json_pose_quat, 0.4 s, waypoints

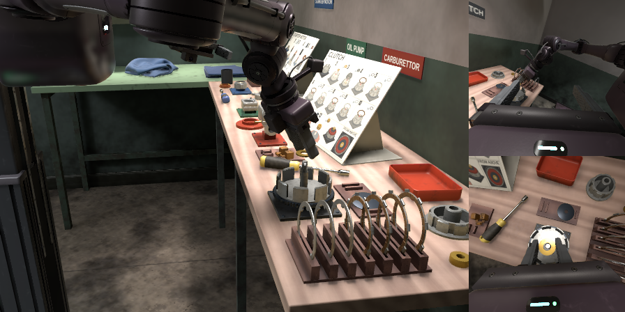R 529 -132 96, 45 17 -88, 34 -94 0, 34. L 344 86 271, 27 -96 -7, -93 -28 25, 110. Base. Camera 284 -906 388, 12 93 -36, 99 -13 -1
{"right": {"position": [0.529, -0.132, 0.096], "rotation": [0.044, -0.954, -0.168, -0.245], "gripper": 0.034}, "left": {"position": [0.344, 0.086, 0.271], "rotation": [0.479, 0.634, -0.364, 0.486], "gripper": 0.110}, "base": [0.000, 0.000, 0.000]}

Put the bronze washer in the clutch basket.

{"right": {"position": [0.529, -0.133, 0.076], "gripper": 0.000}}
